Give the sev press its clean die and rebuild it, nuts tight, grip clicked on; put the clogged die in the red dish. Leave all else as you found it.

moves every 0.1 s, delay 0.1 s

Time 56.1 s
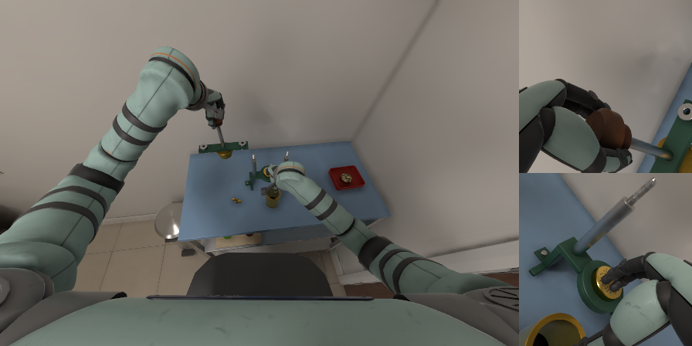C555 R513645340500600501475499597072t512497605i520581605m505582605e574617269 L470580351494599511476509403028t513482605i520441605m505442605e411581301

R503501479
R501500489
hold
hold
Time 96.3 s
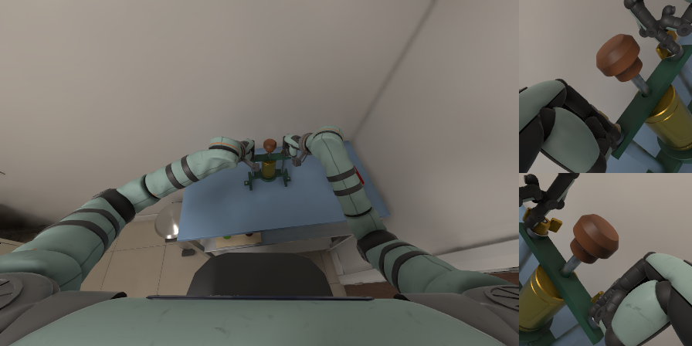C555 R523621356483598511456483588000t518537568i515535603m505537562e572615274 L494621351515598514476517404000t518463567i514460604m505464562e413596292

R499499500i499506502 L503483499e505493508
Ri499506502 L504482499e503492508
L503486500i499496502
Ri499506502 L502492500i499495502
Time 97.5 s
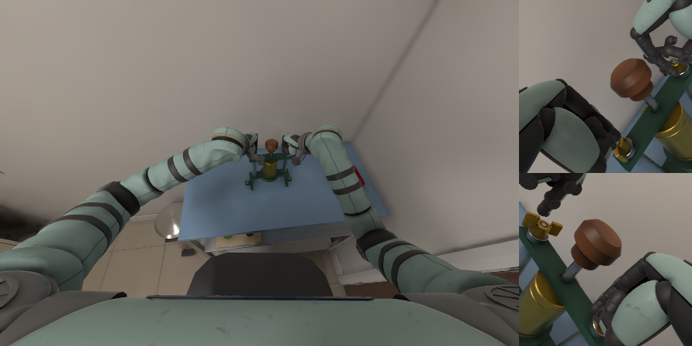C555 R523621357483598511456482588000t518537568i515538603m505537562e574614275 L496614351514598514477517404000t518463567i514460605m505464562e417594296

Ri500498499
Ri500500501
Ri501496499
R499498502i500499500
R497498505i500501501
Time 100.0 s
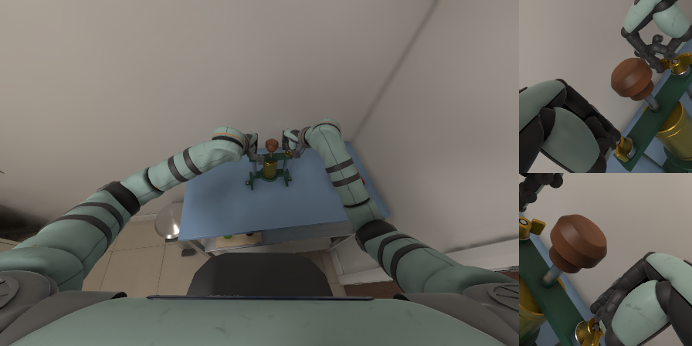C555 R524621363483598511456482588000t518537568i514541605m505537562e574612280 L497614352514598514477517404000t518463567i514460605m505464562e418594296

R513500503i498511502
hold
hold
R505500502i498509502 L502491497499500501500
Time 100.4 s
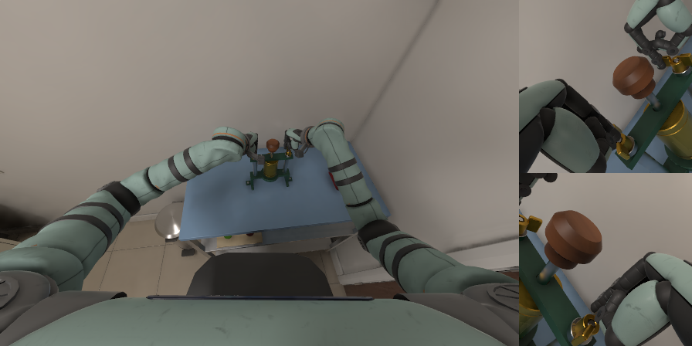C555 R526621364483598511456482588000t518537568i514543605m505537562e576611280 L497614352515598515477518404000t518463567i514460605m505464562e419594297

R500498501i497508501 L498484492498500502500
R497491499i498507501 L490483480496500504500
R495482496i500497499 L481483467494499506500
R497475493i501492499 L475483460493499507500
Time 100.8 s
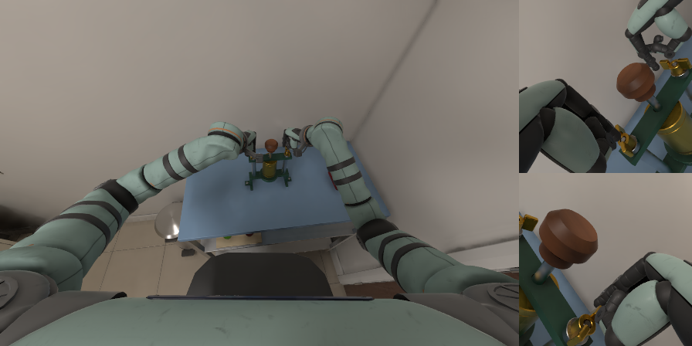C555 R525620363483598511456483588000t518537568i513551607m505537562e573611279 L494609347512599511477514404000t518463567i514460605m505464562e415592296

R501473489499500499500i502490498 L475484461493500507500
R511477481498500497500i501495499 L481487469494500506500
R521483473497500495500i501496499e512501495 L488492480495500505500
R527487467496500494500i500497499 L495496490
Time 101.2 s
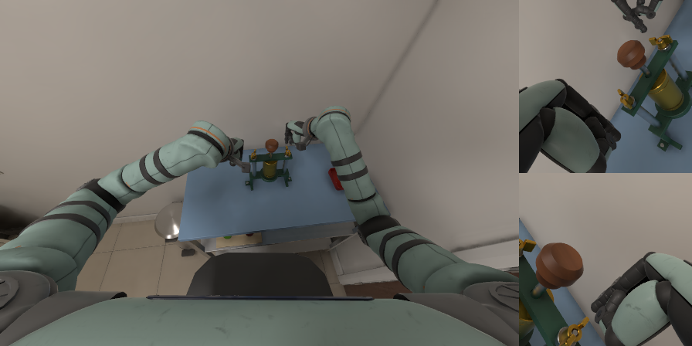C555 R527610359485598510456484588000t518537568i514543606m505537562e576609282 L484603332503600503477503403000t518463567i514460605m505464562e411589296

R529488465495500493500
R528488465495500493500 L501498498
R525489467495500494500
R518491474496500495500
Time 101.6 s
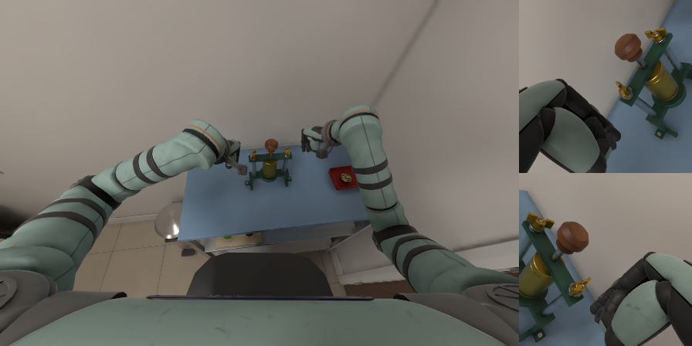C555 R538604344495600504455494589000t518537568i514540605m505537562e584609277 L482602329500600500477500403000t518463567i514460605m505464562e409588296

R512494483497500496500e512495497
R506497491
hold
R500499499
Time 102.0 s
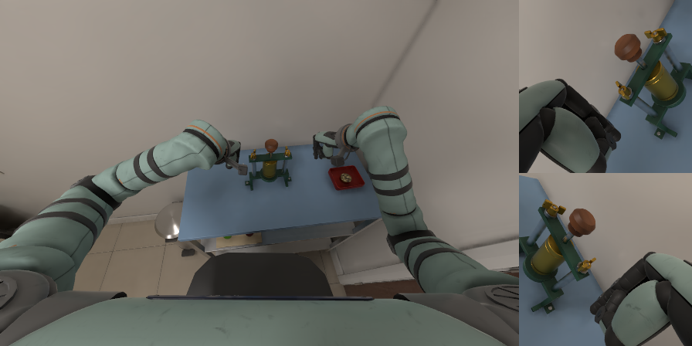C555 R544602337500600501455499589000t518537568i514540605m505537562e590608275 L483602329500600500477500403000t518463567i514460605m505464562e409588296

hold
hold
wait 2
L499498498
hold
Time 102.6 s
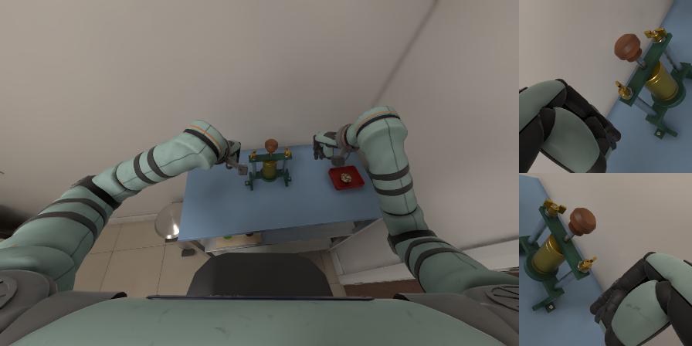C555 R545602336500600500455500589000t518537568i514540605m505537562e591608275 L483602329500600500477500403000t518463567i514460605m505464562e409588296

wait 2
Lt500500502i500498501m500500501
Lt499501515i499486503m500499510
Lt497516532i500469503m499489528
Lt496536534i501463501m499463539
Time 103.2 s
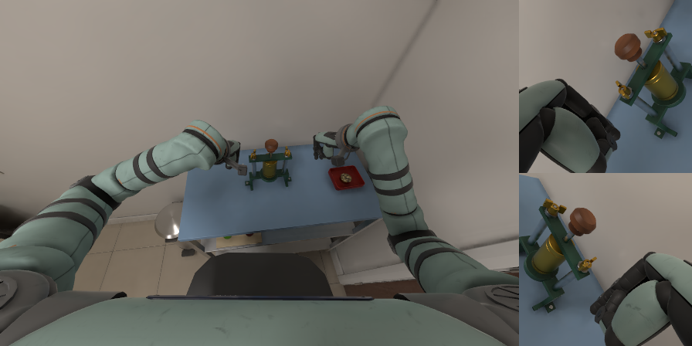C555 R545602337500600500455500589000t518537568i514540605m505537562e591608275 L482602329500600500477500403000t518463572i514456606m505464565e409588296

Lt496544520i503466497m499452530
Lt498532505i504477496m500464513
Lt499517498m500478502
Lm500490500
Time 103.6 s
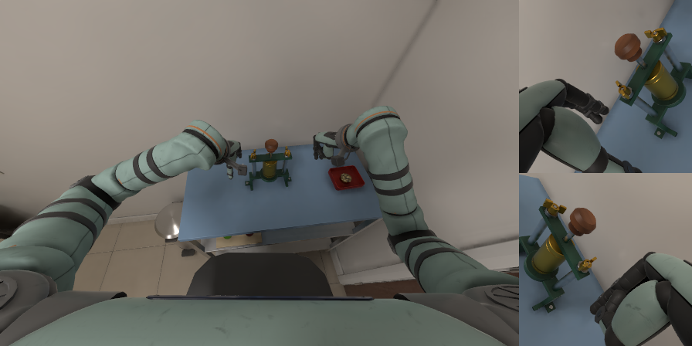C555 R545602337500600500455500589000t518537568i514540605m505537562e591608275 L482602329500600500477500403072t513504605i516418606m504420605e409588296

hold
hold
Rt500500504i499505501m500500502
Rt499496521i499520504m499502515
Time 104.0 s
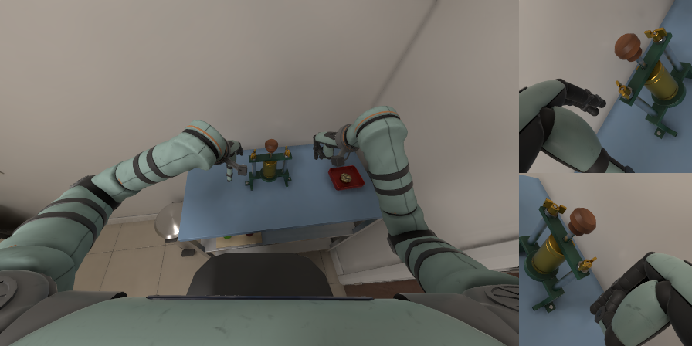C555 R545602337500600500455500589000t518537568i514540605m505537562e591608275 L482602329500600500477500403081t513510603i518411604m504411605e409588296

Rt497477535i500535503m499515533
Rt496457530i501539499m499543538
Rt497460515i502528496m499546526
Rt498472501i502516496m499536509
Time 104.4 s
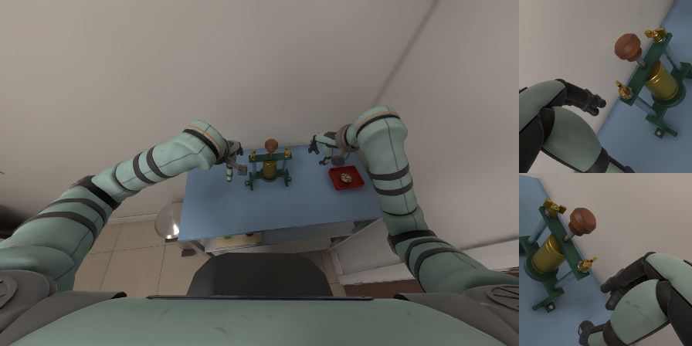C555 R545602337500600500455500589049t514508605i514578607m504562602e591608275 L482602329500600500477500403081t513510603i518411604m504411605e409588296

Ri503507498m500518500
hold
hold
hold
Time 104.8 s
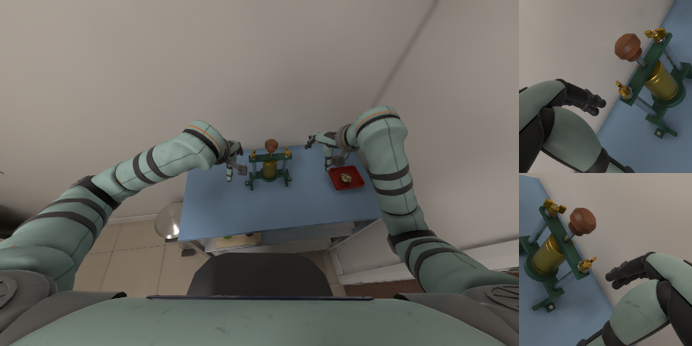C555 R545602337500600500455500589081t513490603i517589604m504589605e591608275 L482602329500600500477500403081t513510603i518411604m504411605e409588296

hold
hold
hold
hold
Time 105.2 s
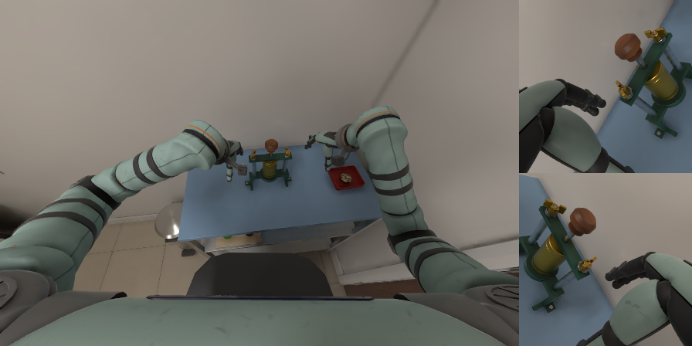C555 R545602337500600500455500589081t513489603i518589604m504589605e591608275 L482602329500600500477500403081t513510603i518411604m504411605e409588296

hold
hold
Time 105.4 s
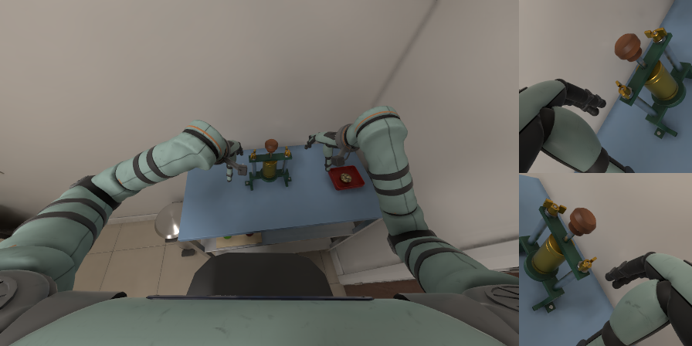C555 R545602337500600500455500589081t513489603i518589604m504589605e591608275 L482602329500600500477500403081t513510603i518411604m504411605e409588296

hold
hold
hold
hold
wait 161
done
